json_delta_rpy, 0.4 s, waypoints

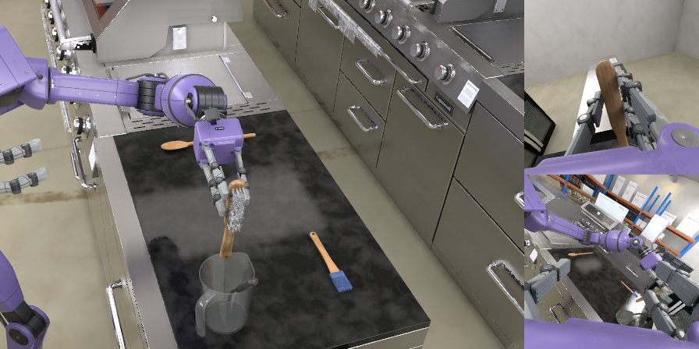R 382 -73 446, 21 97 -15, 95 -16 28, 128. L 745 78 383, 64 -73 -23, -75 -66 1, 29. Camera 1158 -778 1190, -30 72 -62, 90 43 6

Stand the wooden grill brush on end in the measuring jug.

{"right": {"position": {"x": -0.1, "y": 0.3, "z": -0.2}}, "left": {"position": {"x": 3.4, "y": -2.9, "z": -93.6}, "rotation": {"roll": 3.3, "pitch": 2.4, "yaw": 0.0}, "grip": 0.00}}
